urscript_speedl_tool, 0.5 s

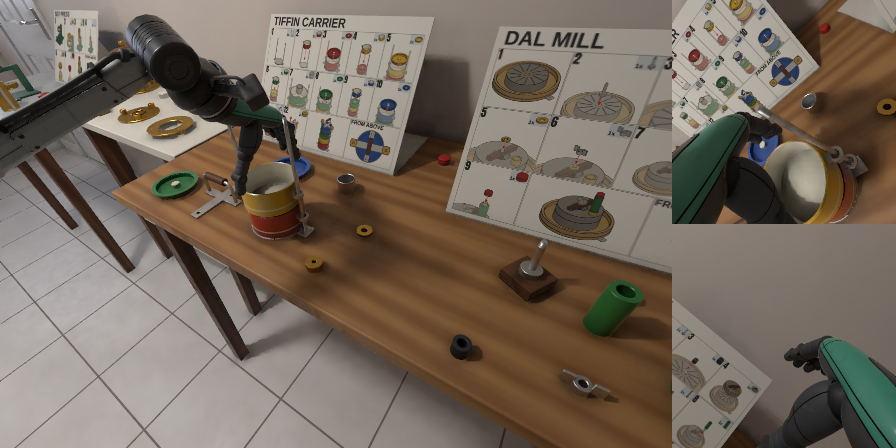R 506 35 213, 17 85 50, 28 -53 80, 96, tips 15 -12 123, 21 106 124, 4 106 125, -13 107 122, -28 104 102. L -129 266 450, -8 100 4, -54 -1 -84, 96, tips 15 19 119, 21 -109 123, 4 -113 122, -12 -113 118, -28 -111 97. Base. Head 20 28. Camera 382, -5 66 75, 100 8 0

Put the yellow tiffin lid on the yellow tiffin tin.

speedl(in_tool([0.000, 0.000, 0.000, 0.00, 0.00, 0.00]), a=5) # right
rq_move(0) # right
set_thumb([0.000, 0.000, 0.000]) # right
set_index([0.000, 0.000, 0.000]) # right
set_middle([0.000, 0.000, 0.000]) # right
set_ring([0.000, 0.000, 0.000]) # right
set_little([0.000, 0.000, 0.000]) # right
speedl(in_tool([-0.001, 0.000, -0.012, 0.00, 0.00, 0.00]), a=5) # left
rq_move(0) # left
set_thumb([0.000, 0.000, 0.000]) # left
set_index([0.000, 0.000, 0.000]) # left
set_middle([0.000, 0.000, 0.000]) # left
set_ring([0.000, 0.000, 0.000]) # left
set_little([0.000, 0.000, 0.000]) # left
set_base([0.000, 0.000, 0.000])
set_head([-0.01, 0.01])
